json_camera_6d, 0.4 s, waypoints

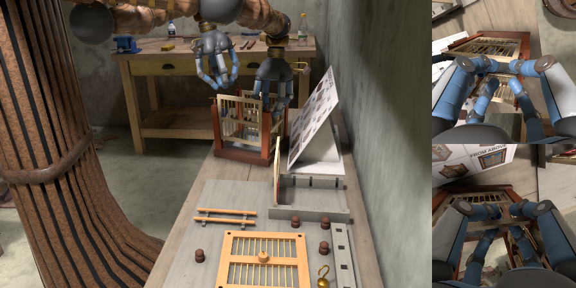R 194 -117 1297, -4 97 25, -95 4 -30, 31, tips 0 -25 179, 25 0 179, 0 26 178, -26 0 179. L 23 -214 1301, 26 91 32, -94 32 -14, 31, tips 0 26 179, 25 0 179, 0 -26 179, -25 0 178. Camera 673, -7 -90 -44
{"right": {"position": [0.194, -0.117, 1.297], "rotation": [0.300, 0.252, -0.920, -0.953, 0.042, -0.300], "gripper": 0.031, "thumb": [0.000, -0.025, 0.179], "index": [0.025, 0.000, 0.179], "middle": [0.000, 0.026, 0.178], "ring": [-0.026, 0.000, 0.179]}, "left": {"position": [0.023, -0.214, 1.301], "rotation": [0.229, 0.261, -0.938, -0.938, 0.317, -0.140], "gripper": 0.031, "thumb": [0.000, 0.026, 0.179], "index": [0.025, 0.000, 0.179], "middle": [0.000, -0.026, 0.179], "ring": [-0.025, 0.000, 0.178]}}

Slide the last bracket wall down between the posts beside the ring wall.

{"right": {"position": [0.195, -0.117, 1.298], "rotation": [0.300, 0.252, -0.920, -0.953, 0.042, -0.299], "gripper": 0.032, "thumb": [0.000, -0.025, 0.179], "index": [0.025, 0.000, 0.179], "middle": [0.000, 0.025, 0.178], "ring": [-0.026, 0.001, 0.178]}, "left": {"position": [0.025, -0.206, 1.287], "rotation": [0.233, 0.276, -0.932, -0.941, 0.306, -0.145], "gripper": 0.032, "thumb": [0.000, 0.025, 0.178], "index": [0.025, 0.000, 0.179], "middle": [0.000, -0.026, 0.179], "ring": [-0.025, 0.000, 0.178]}}
